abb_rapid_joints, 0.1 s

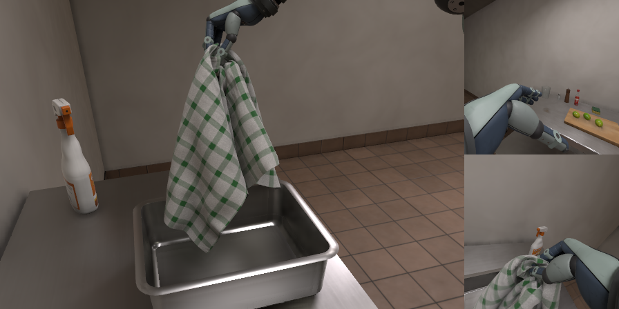R joints 141 24 -83 49 -46 -29 87, 463 -715 1270, 51 -6 -86, -2 -100 6, 0, tips 13 30 105, 19 43 106, 3 43 106, -11 39 102. L joints 146 57 42 126 5 17 -3, 525 98 1211, 30 -84 -45, -94 -17 -30, 81, tips 13 10 103, 18 -89 104, 3 -89 105, -11 -90 102. Torso joints 745. Camera 1036 -329 1414, -76 -48 -43, -51 86 -4
T_ROB_R: MoveAbsJ [140.6,24.4,-83.4,48.9,-46.0,-28.6,86.9], vmax, fine, tool0;
T_ROB_R: g_MoveTo 0.2;
T_ROB_R: Set_thumb [13.4,30.3,105.3];
T_ROB_R: Set_index [18.8,43.3,105.8];
T_ROB_R: Set_middle [3.5,43.0,106.0];
T_ROB_R: Set_ring [-11.0,39.3,102.1];
T_ROB_L: MoveAbsJ [145.8,57.2,42.0,125.5,5.2,17.1,-3.1], vmax, fine, tool0;
T_ROB_L: g_MoveTo 80.6;
T_ROB_L: Set_thumb [12.6,10.3,103.3];
T_ROB_L: Set_index [17.8,-89.0,104.3];
T_ROB_L: Set_middle [3.3,-89.5,105.3];
T_ROB_L: Set_ring [-10.6,-90.1,102.1];
Set_torso [744.9];

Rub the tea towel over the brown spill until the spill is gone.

T_ROB_R: MoveAbsJ [142.8,28.1,-86.1,50.2,-45.3,-26.4,83.2], vmax, fine, tool0;
T_ROB_R: g_MoveTo 0.0;
T_ROB_R: Set_thumb [16.8,65.3,85.8];
T_ROB_R: Set_index [14.9,22.4,94.6];
T_ROB_R: Set_middle [4.5,31.8,99.5];
T_ROB_R: Set_ring [-10.7,38.9,102.3];
T_ROB_L: MoveAbsJ [145.7,57.2,42.0,125.4,5.1,17.1,-3.1], vmax, fine, tool0;
